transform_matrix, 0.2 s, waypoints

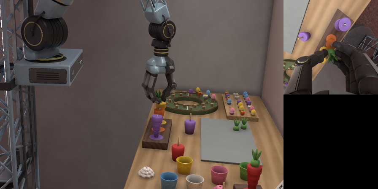R 518 12 169, 0 0 -100, -94 -34 0, 20, tips 0 -21 175, 30 14 176, 0 23 179, -30 14 176. Base. Camera 416 -1494 636, 2 96 -29, 100 -1 3
matrix: 0.339 -0.941 0.002 0.518 -0.941 -0.339 0.002 0.012 -0.001 -0.002 -1.000 0.169; gripper: 0.020; thumb: 0.000 -0.021 0.175; index: 0.030 0.014 0.176; middle: 0.000 0.023 0.179; ring: -0.030 0.014 0.176
base: 0.000 0.000 0.000

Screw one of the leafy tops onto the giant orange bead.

matrix: 0.338 -0.941 0.002 0.519 -0.941 -0.338 0.002 0.006 -0.001 -0.002 -1.000 0.166; gripper: 0.006; thumb: 0.000 -0.014 0.173; middle: 0.000 0.010 0.175
